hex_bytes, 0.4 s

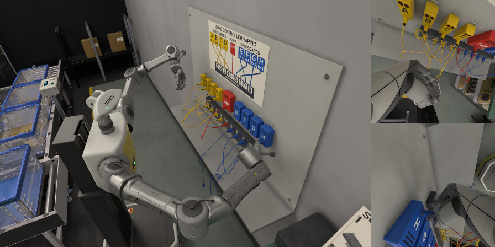R 275 792 829, 37 3 93, -3 100 -2, 0, tips 17 38 134, 17 61 135, 7 48 68, -11 47 60. L -105 684 1298, -12 38 -92, -34 -88 -32, 21, tips 16 -32 134, 25 -69 136, 6 -70 135, -11 -70 131. Base. Camera 1856, -6 60 80, 100 10 0

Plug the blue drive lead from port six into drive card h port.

83E7F182F7C27FD81AFFF8038327EA80C7DD7DE800800800800800800800800800800800800CBB800800800800800800800800800800800800800800800
